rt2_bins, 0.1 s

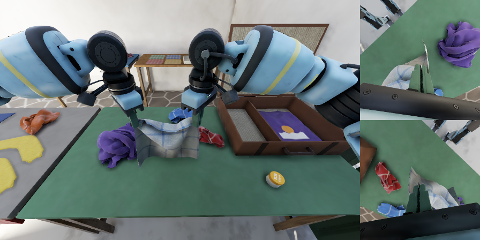R 457 -55 1112, 0 1 -100, -77 63 1, 2. L 457 148 1109, 0 0 -100, 76 65 -1, 2. Base. Head 0 41. Camera 169 0 1376, 75 0 -66, 0 -100 0

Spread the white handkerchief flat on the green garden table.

0 128 128 128 128 128 128 242 128 128 128 128 128 128 249 128 128 128 128 128
